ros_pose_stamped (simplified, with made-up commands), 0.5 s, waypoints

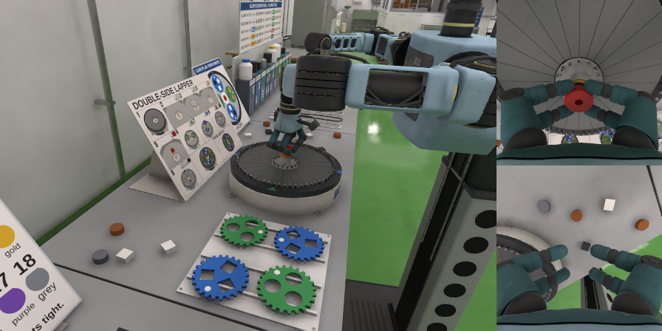R 341 -310 153, 0 1 -100, -72 -69 0, 26, tips 19 -21 109, 19 21 109, -19 21 109, -19 -21 109. L 403 -26 92, 0 0 -100, 51 86 0, 10, tips 19 13 108, 19 -13 108, -19 -13 107, -19 13 108. Base. Camera 376 834 503, 14 -87 -47, -98 -17 3
right_pose: {position: {x: 0.3413, y: -0.3104, z: 0.1526}, orientation: {x: -0.919, y: 0.394, z: 0.001, w: 0.002}}
right_gripper: {position: 0.0256}
right_thumb: {thumb_x: 0.0186, thumb_y: -0.0210, thumb_z: 0.1094}
right_index: {index_x: 0.0186, index_y: 0.0207, index_z: 0.1094}
right_middle: {middle_x: -0.0186, middle_y: 0.0208, middle_z: 0.1090}
right_ring: {ring_x: -0.0186, ring_y: -0.0208, ring_z: 0.1092}
left_pose: {position: {x: 0.4029, y: -0.0257, z: 0.0917}, orientation: {x: -0.263, y: -0.965, z: -0.001, w: 0.001}}
left_gripper: {position: 0.0101}
left_thumb: {thumb_x: 0.0187, thumb_y: 0.0130, thumb_z: 0.1079}
left_index: {index_x: 0.0186, index_y: -0.0133, index_z: 0.1077}
left_middle: {middle_x: -0.0186, middle_y: -0.0135, middle_z: 0.1074}
left_ring: {ring_x: -0.0186, ring_y: 0.0127, ring_z: 0.1077}
base: {forward: 0.0000, left: 0.0000, turn_left: 0.000}

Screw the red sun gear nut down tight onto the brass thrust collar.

right_pose: {position: {x: 0.3411, y: -0.3102, z: 0.1529}, orientation: {x: -0.921, y: 0.389, z: 0.001, w: -0.002}}
right_gripper: {position: 0.0257}
right_thumb: {thumb_x: 0.0186, thumb_y: -0.0211, thumb_z: 0.1094}
right_index: {index_x: 0.0186, index_y: 0.0208, index_z: 0.1093}
right_middle: {middle_x: -0.0186, middle_y: 0.0205, middle_z: 0.1090}
right_ring: {ring_x: -0.0186, ring_y: -0.0209, ring_z: 0.1091}
left_pose: {position: {x: 0.4026, y: -0.0251, z: 0.0921}, orientation: {x: -0.449, y: -0.893, z: -0.002, w: 0.002}}
left_gripper: {position: 0.0064}
left_thumb: {thumb_x: 0.0186, thumb_y: 0.0116, thumb_z: 0.1076}
left_index: {index_x: 0.0186, index_y: -0.0105, index_z: 0.1060}
left_middle: {middle_x: -0.0186, middle_y: -0.0113, middle_z: 0.1069}
left_ring: {ring_x: -0.0186, ring_y: 0.0107, ring_z: 0.1067}
base: {forward: -0.0001, left: -0.0001, turn_left: 0.001}
